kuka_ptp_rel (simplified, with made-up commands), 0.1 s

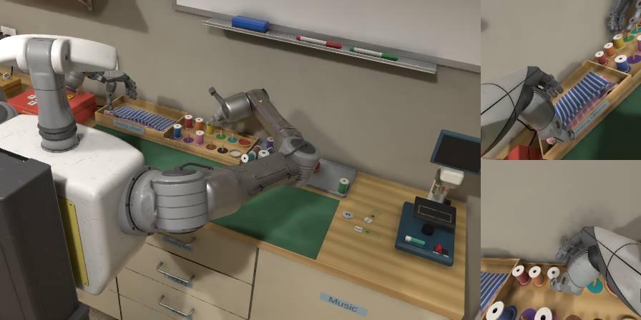R joints 70 36 -59 71 -121 41 -104, 787 32 80, 10 66 -74, 99 -15 1, 39, tips 14 24 134, 25 79 136, 6 78 135, -11 79 132. L joints 101 83 -121 117 43 -26 74, 672 339 118, 13 -3 -99, -96 23 -14, 77, tips 11 -4 134, 25 -97 135, 6 -98 135, -12 -98 131. Torso joints 611. Base. Camera -464 -562 851, 77 30 -56, 40 -91 7

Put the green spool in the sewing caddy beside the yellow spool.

R: PTP_REL {A1 0.76, A2 2.44, A3 -0.35, A4 2.66, A5 -0.20, A6 2.38, A7 0.41}
R: GRIP(40.2)
L: GRIP(76.8)
